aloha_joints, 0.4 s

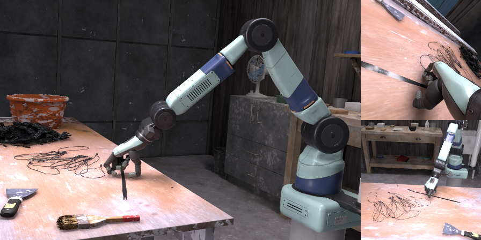R joints -69 40 -3 93 -15 10 22, 274 580 -1, 0 -1 -100, 51 86 -1, 23, tips 17 20 107, 16 74 108, 6 43 73, -10 40 65, -22 40 58. Camera -969 1055 387, 87 -47 -14, -46 -88 7
[-1.199, 0.705, -0.056, 1.630, -0.268, 0.180, 0.379, 0.24, 0.017, 0.020, 0.107, 0.016, 0.074, 0.108, 0.006, 0.043, 0.073, -0.010, 0.040, 0.065, -0.022, 0.040, 0.058]

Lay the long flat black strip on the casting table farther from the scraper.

[-1.186, 0.687, -0.041, 1.633, -0.265, 0.189, 0.372, 0.25, 0.017, 0.020, 0.106, 0.016, 0.073, 0.107, 0.006, 0.044, 0.075, -0.010, 0.040, 0.066, -0.021, 0.039, 0.060]
